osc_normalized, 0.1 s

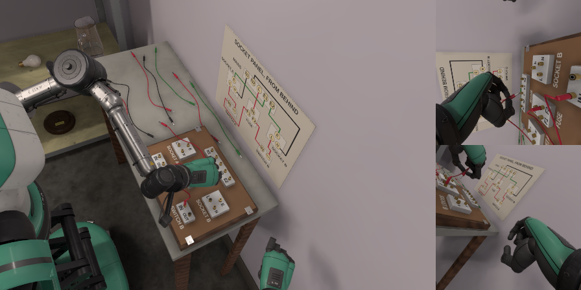R 617 -363 70, 41 40 -82, 58 58 57, 5, tips 18 32 107, 18 62 108, 6 44 74, -10 40 66, -22 39 60. L 565 -91 131, 39 59 -71, -86 51 -4, 0, tips 18 -37 106, 19 -54 108, 7 -45 62, -10 -42 56, -22 -42 51. Base. Camera 313 -462 900, 35 46 -82, 87 -48 10

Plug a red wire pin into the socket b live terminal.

[0.000, 0.000, 0.000, 0.000, 0.000, 0.000, 0.88, 0.000, 0.000, 0.000, 0.000, 0.000, 0.000, 0.000, 0.000, 0.000, 0.000, 0.000, 0.000, 0.000, 0.000, 0.000, 0.014, -0.066, -0.050, 0.049, -0.015, -0.029, 1.00, 0.000, 0.000, 0.000, 0.000, 0.000, 0.000, 0.000, 0.000, 0.000, 0.000, 0.000, 0.000, 0.000, 0.000, 0.000, 0.000, 0.000, 0.000]
